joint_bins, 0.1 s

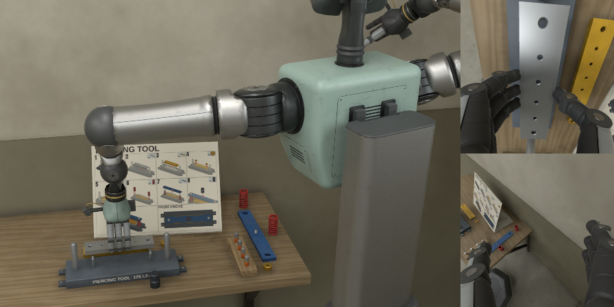R joints 56 132 -25 138 -34 30 -158, 412 -345 631, 71 33 -62, 52 -85 14, 126, tips 0 -75 145, 23 74 147, 0 74 147, -23 74 147. L joints 80 66 -111 89 -59 -4 -82, 467 463 105, 1 0 -100, 96 -26 1, 42, tips 0 30 144, 23 -30 146, 0 -29 147, -23 -29 147. Torso joints 908. Base. Camera -1102 933 1106, 81 -43 -41, -47 -88 1

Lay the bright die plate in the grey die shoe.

128 128 128 128 128 128 128 255 128 128 128 128 128 128 128 128 128 128 128 128 128 128 128 128 128 128 128 54 128 128 128 128 128 128 128 128 128 128 128 128 128 128 128 128
